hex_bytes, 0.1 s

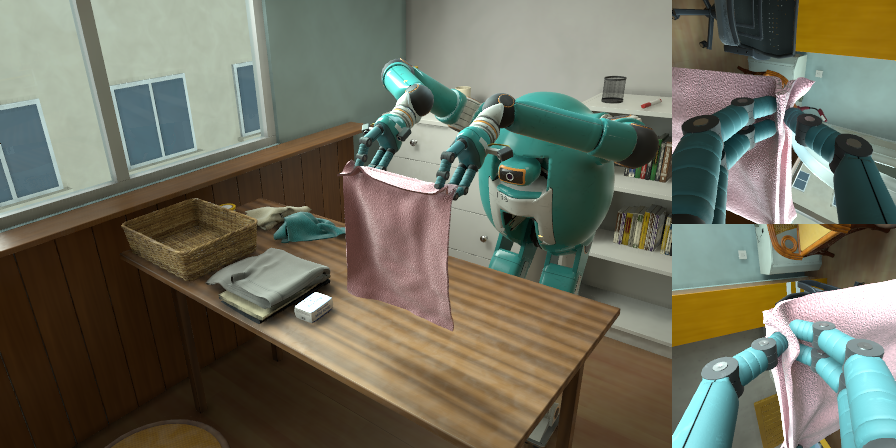R 32 355 1115, -61 43 -66, 29 90 32, 0, tips 0 -3 146, 12 12 145, -12 12 146. L 180 358 972, -62 43 -66, -30 -90 -31, 4, tips 0 8 146, 12 -13 145, -12 -13 145. Base. Camera 1557, -2 40 92, 100 6 0

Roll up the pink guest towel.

80485D8567F07F67F9FFF8008008008008008008008008007FB7A28548118097F9FFF800800800800800800800800800800800800
